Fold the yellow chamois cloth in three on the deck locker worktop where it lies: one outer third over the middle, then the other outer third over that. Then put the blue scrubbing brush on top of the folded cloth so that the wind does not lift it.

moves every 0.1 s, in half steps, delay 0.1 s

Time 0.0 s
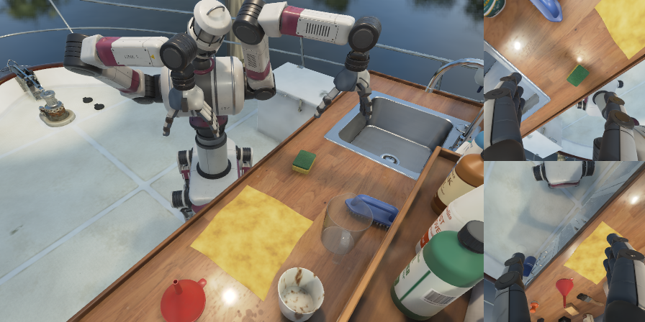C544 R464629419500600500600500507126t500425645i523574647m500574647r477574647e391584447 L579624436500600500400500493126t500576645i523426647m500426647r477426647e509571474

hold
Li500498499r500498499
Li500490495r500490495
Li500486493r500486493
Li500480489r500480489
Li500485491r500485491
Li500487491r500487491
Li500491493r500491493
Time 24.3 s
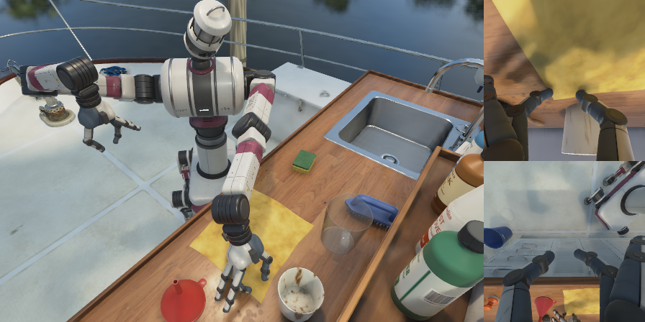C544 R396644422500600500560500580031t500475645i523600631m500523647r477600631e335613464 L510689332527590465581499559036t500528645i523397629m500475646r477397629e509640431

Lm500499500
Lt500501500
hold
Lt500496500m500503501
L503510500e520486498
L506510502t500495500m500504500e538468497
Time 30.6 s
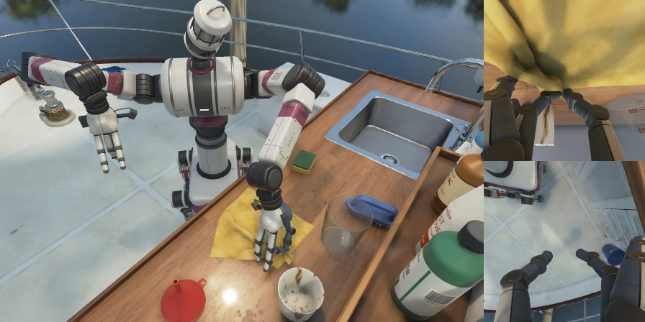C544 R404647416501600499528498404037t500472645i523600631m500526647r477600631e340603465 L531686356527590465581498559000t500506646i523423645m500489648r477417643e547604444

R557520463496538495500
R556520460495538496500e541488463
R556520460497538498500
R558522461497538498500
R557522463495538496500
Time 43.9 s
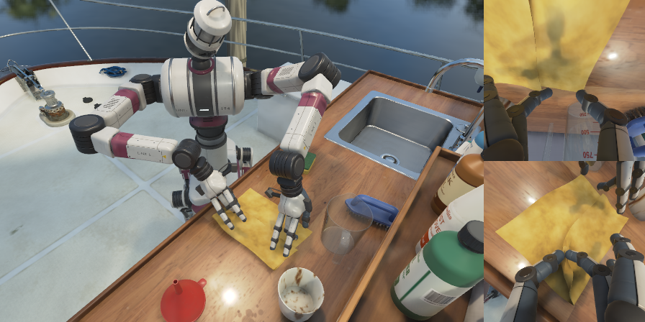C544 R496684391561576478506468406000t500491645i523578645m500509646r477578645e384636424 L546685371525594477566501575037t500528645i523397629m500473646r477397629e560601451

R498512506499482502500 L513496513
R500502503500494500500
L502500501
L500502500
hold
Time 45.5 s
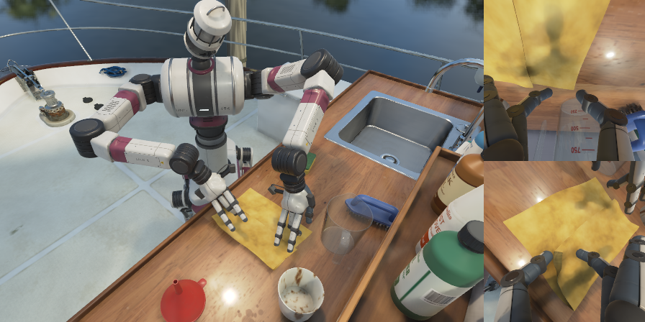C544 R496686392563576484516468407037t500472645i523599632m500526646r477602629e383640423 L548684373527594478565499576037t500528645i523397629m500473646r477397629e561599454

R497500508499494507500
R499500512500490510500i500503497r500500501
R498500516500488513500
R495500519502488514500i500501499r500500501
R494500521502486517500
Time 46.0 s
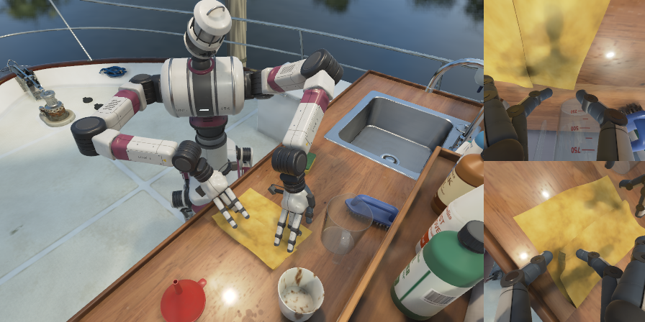C544 R495686395557581489526470408037t500472645i523603629m500526646r477603629e385638423 L548684373527594478565499576037t500528645i523397629m500473646r477397629e561599454

R494500524502484520500
R499498527501482521500r500501499
R508494529500482523500
R515494529502480524500e552482498
R521494529502480524500e560486498
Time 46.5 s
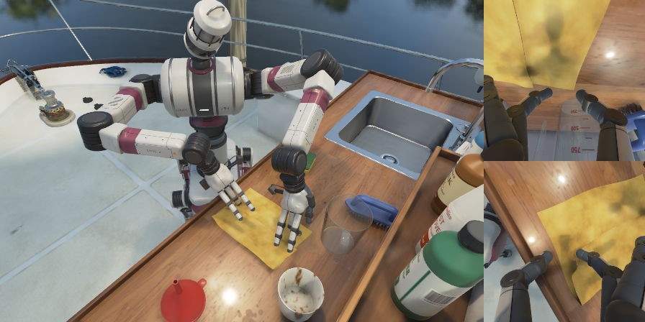C544 R496685403540592499547478414037t500472645i523603629m500526646r477601631e395632423 L548684373527594478565499576037t500528645i523397629m500473646r477397629e561599454

R526496525502480524500
R534496524502480524500
R543498523502480524500
R547498521502480524500
R548500517503480522500
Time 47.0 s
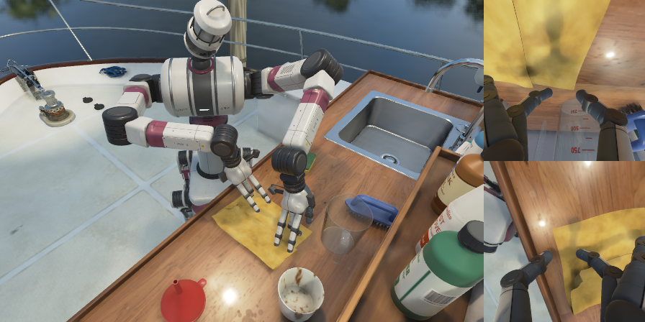C544 R504685409521598506564491423037t500472645i523603629m500526646r477601631e411628423 L548684373527594478565499576037t500528645i523397629m500473646r477397629e561599454

R545500514501482521500e590502521
R531500512499488514500
R514502505
hold
R498500499500500500500
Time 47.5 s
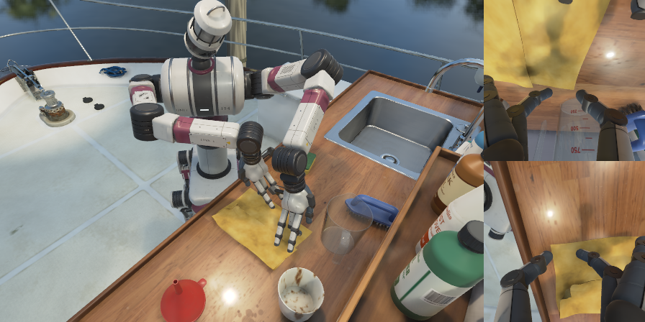C544 R511685412507599508572500431037t500472645i523603629m500526646r477601631e430627428 L548684373527594478565499576037t500528645i523397629m500473646r477397629e561599454

hold
hold
R493494477500510497500
R487488452498518496500
R483484437496524495500
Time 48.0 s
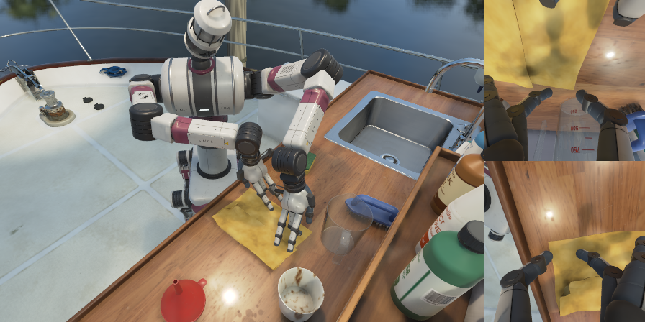C544 R510684409508599507569500428037t500472645i523603629m500526646r477601631e430627428 L548684373526594478565499576037t500528645i523397629m500473646r477397629e561599454

R481484433496526492500
R478486430498526493500e486504495
R477488432496522495500e491508495
R479498438497512498500
R478506447498504499500
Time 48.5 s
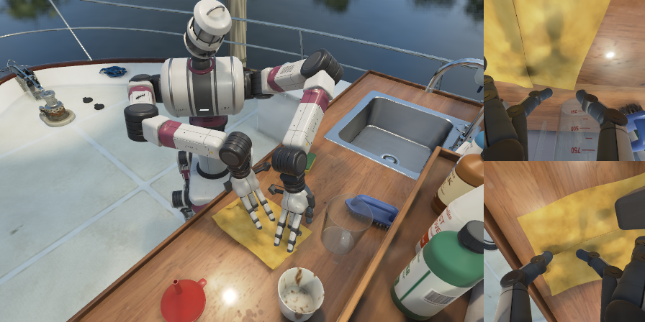C544 R505680391515599502552494415037t500472645i523603629m500526646r477601631e426627427 L548684373526594478565499576037t500528645i523397629m500473646r477397629e561599454

R480520470
R483530492 L500500500
R488526516
R488516531
R489506540
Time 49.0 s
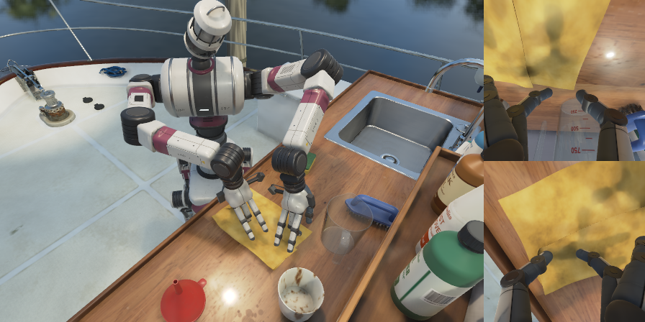C544 R501686388515599502552494415037t500472645i523603629m500526646r477601631e423629425 L548684373526594478565499576037t500528645i523397629m500473646r477397629e561599454

R490504543e466498494
R494502544
R500502543502498501500
R514498544503488502500
R533496546504480505500
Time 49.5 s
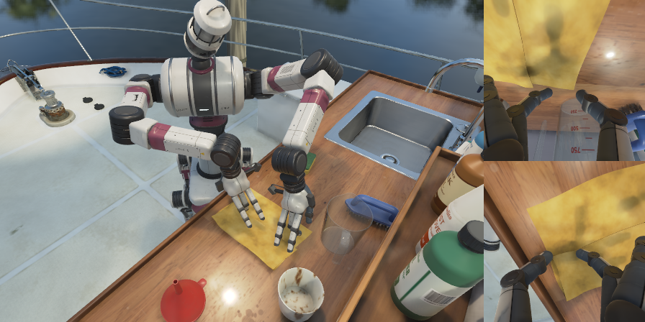C544 R499687399514599502553494415037t500472645i523603629m500526646r477601631e416628424 L548684373527594478565499576037t500528645i523397629m500473646r477397629e561599454

R544496547502474507500
R547496544502474507500e554504512
R541496539504478505500e550508511
R533498533504482505500
R520496520502488501500
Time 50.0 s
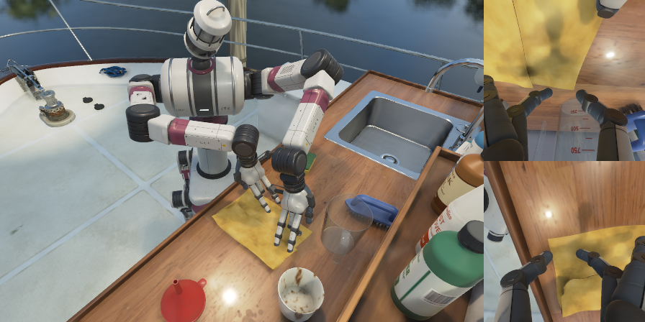C544 R510686410508599507570500428037t500472645i523603629m500526646r477601631e427628427 L548684373527594478565499576037t500528645i523397629m500473646r477397629e561599454

R508498506500496500500
hold
hold
R500508500 L494514498503506502500
R498516499 L490526497506512505500
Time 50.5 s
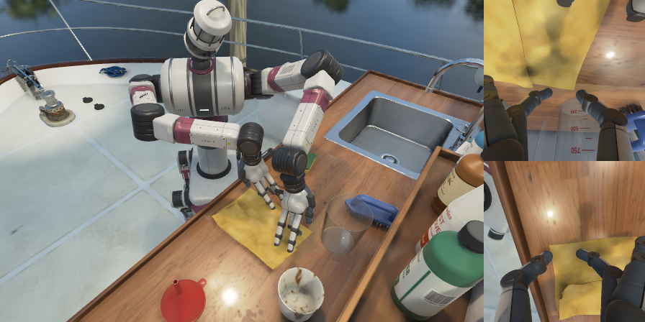C544 R511686412507599508572500431037t500472645i523603629m500526646r477601631e430628428 L547685373526594478567499574037t500528645i523397629m500473646r477397629e562600453

R500522497 L492530497505510504500
R501520498t500504500m500496500 L497524498t500495500m500504500
R501510498 L498512499
R502508497t500505500 L497508498t500494500m500504501
R505508494t500504500m500496500 L495508494t500494500m500504501
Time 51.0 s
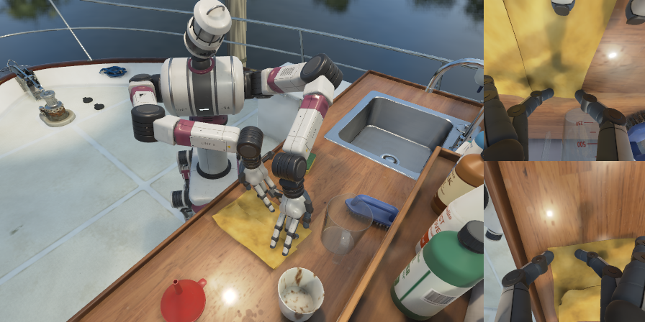C544 R512689412507599507572500431032t500474645i523603629m500524646r477601631e430629428 L546689373523595479570499571032t500526645i523397629m500476646r477397629e562602452

R505508494t500505500m500496501 L493508492m500504500
R506508492 L495508494t500494499m500505500
R506508492t500505500m500497501 L495508494t500494499m500505500
R505508494t500505500m500496501 L493508492
R506508492t500505500m500496501 L495508494t500494500m500504501
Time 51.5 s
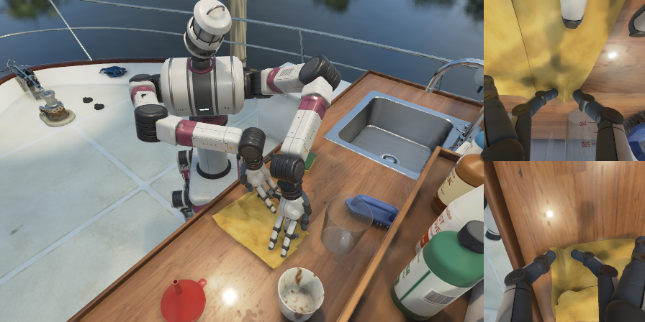C544 R513689411507599508572500431023t500477645i523603629m500518646r477601631e432629428 L545689371524595479570498571021t500522645i523397629m500483646r477397629e560603451

R506508492t500505500m500496501 L495508494m500504501
R505508494t500505500m500496501 L495508494t500495500m500504500
R504508495t500505500m500496501 Lt500494500m500505500
Rt500505500m500496500 Lt500494499m500505500
Rt500506500m500495500 L499510494t500493499m500505500
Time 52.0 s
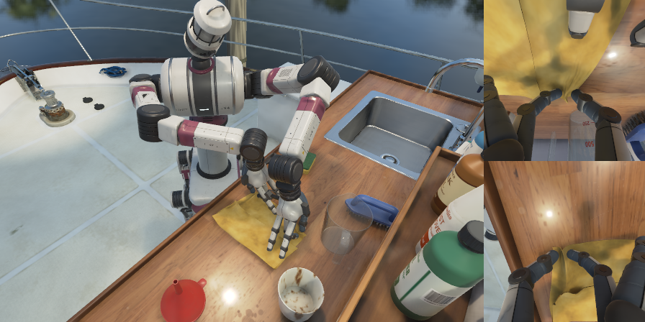C544 R514689410507599508572500431011t500482645i523603629m500511646r477601631e434630429 L544689371524595480570498571012t500520646i523397629m500490647r477397629e559603450

Rt500506500m500495500 L499510494t500493499m500505500
Lm500505500
Rt500506499m500495500 Lt500494500m500505500
Rt500506499m500495500 Lt500494500m500505500
Rt500506500m500495500
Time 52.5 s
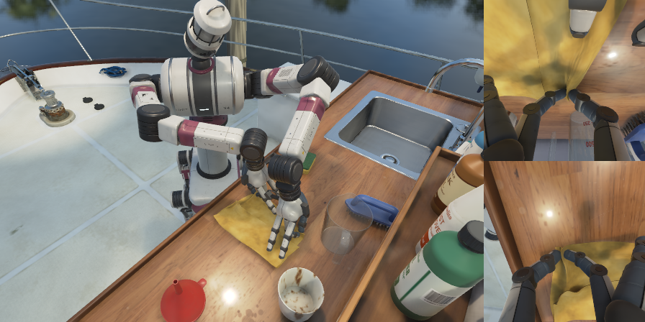C544 R514689410507599508572501431002t500487645i523603629m500506647r477601631e434630429 L544689371524595479570498571002t500516646i523397629m500496647r477397629e559603450

Rm500499500 Lt500493499
Rt500507497i500499501m500492496r500501499 Lt500492499
R502508497t500516492i500495504m500478488r500499501 L501510496
R502506497t500523487i500494505m500467479r500496504 L501506496498500503500t500491498
R502500497t500525486i500494505m500464476r500493506 L501502496495500506500t500493497m500507497
R501496498496500495500i500494505m500465477r500492506 L501498498490500510500t500484493i500503503m500521489r500504504
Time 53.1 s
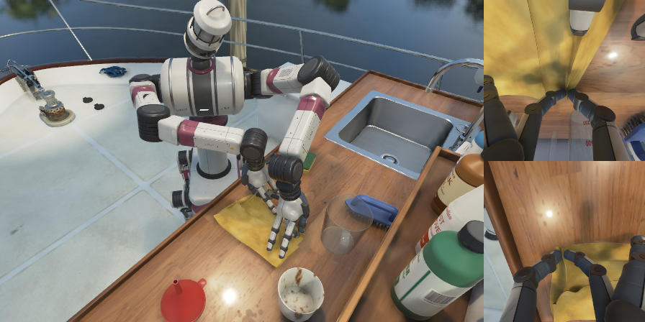C544 R514689409507599508572500431000t500488645i523598633m500505647r477598633e434630429 L544688370523595479570499571001t500514647i523397629m500496648r477397629e559603450

R498488499493504492500t500524487i500494505r500494505 L501494498486500512500t500477488i500506505m500532479r500506505
R492480497495518491500i500493505r500494504e469488491 L498488499486500512500t500473485i500506505m500536474r500506505
R491478493495528491500t500520490i500493504m500470482r500495503e463488492 L496484499489500511500t500477488i500506505m500531480r500506505
R487480490496532489500t500514494i500494504m500479489 L495486496490500510500t500484493i500506505m500523488r500506505
R489478491494534488500t500512495i500494504m500482491 L495488494492500507500t500486494i500506505m500520490r500507505
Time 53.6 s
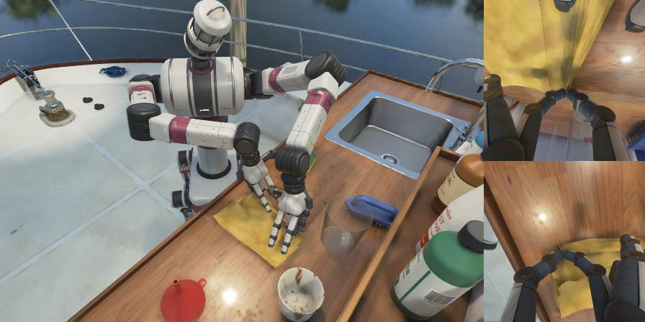C544 R513684408515599501561492421000t500489645i523588640m500505647r477586642e428627427 L543685370514594469569514571000t500514646i523404635m500496647r477404635e565601455

R487480490495534486500i500494503 L492490494496500505500i500506505r500506504
R487484487497532488500i500498501r500505497 L489494491498500503500
R487486485498532486500i500499500e464492495 L489496489r500505503
R487488485497532485500i500498501e461494495 L490496487499500502500r500505503
R487490485497532485500e462492496 L488496486r500505503e497510490
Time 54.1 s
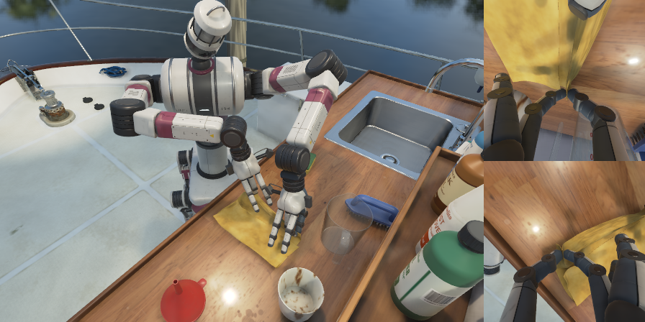C544 R510679405526596491533482407000t500488645i523583643m500505647r477586642e418622426 L541683367511593465569518570000t500514646i523412641m500497648r477413641e565600456

R485492483497532485500i500497501e466490499 L488500486e494510488
R485494483498532486500e466492499 L490504487r500502501
R483494482499532484500i500498501 L487504487i500499499r500502501
R483498482502532484500i500498501 L487506487
R483500479502532484500 L489506484r500502501
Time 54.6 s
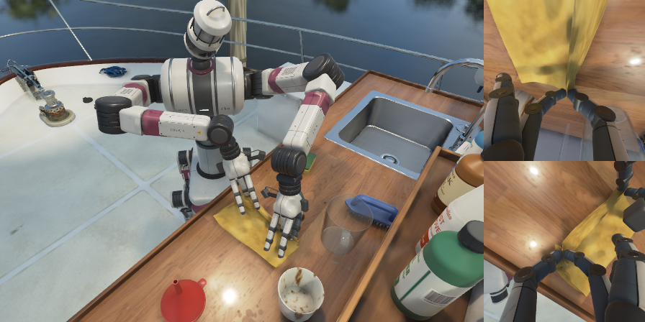C544 R505677399536591479498478402000t500488645i523579645m500505647r477587641e406619425 L537683363510593465569519570000t500514646i523414642m500497648r477417643e562602452

R483502482502532484500 L490508487
R483502482504530485500e473504499 L489508489501500498500
R482502481504530485500e476506499 L490508487
R485504483503526487500e480504500 L491506488r500501500
R492504491501514493500e490502500
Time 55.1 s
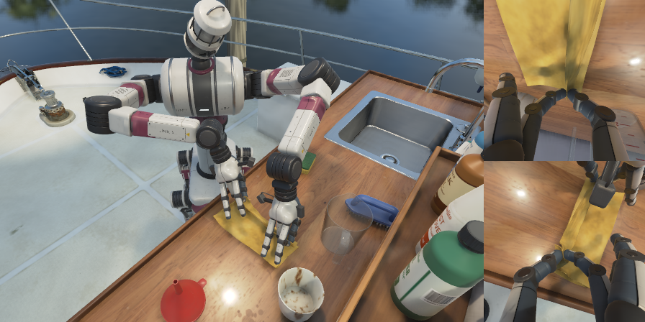C544 R501677395541587471470483406000t500488645i523578645m500505647r477587641e400619425 L535684360511593466569518570000t500514646i523416643m500497648r477419644e559604449

L498502499r500501500
Lr500502501
Lr500503501
hold
R500500500500502500500
R497500498501510498500 Lt500490495m500513493r500495498
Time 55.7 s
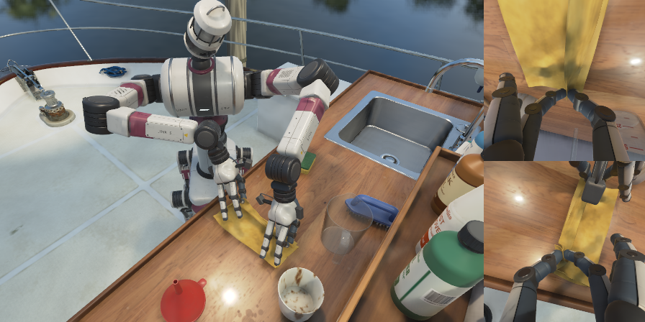C544 R501677394541586470467483407000t500488645i523578645m500505647r477587641e399619425 L534685360511593466569518570000t500514646i523416643m500497648r477422645e558604449

R492502494505522496500 L502498501t500502498i500489492m500495498r500486493
R488504493508528493500 Lt500512499i500483487m500480499r500482489
R488504493506528492500 L502496501t500514499m500477499r500486491
R489504491506528492500e496502499 L503496502t500513500m500480501r500487491
R489504491508528493500e496504499 L503496502t500507500i500493494m500490500r500491493
